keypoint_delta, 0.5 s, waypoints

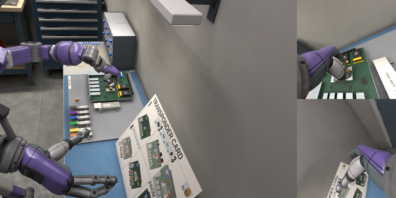R -60 401 309, 72 27 64, 57 30 -76, 96, tips 15 -12 123, 21 106 124, 4 106 125, -13 107 122. L -114 744 1043, 1 100 0, -84 0 -54, 9, tips 15 -30 124, 15 -64 125, 6 -44 74, -10 -40 66. Base. Camera 815, 7 61 79, 99 -11 0

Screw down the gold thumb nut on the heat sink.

R500500500 L496504503512500489490500510t500500501i500500500m500500500r500500501
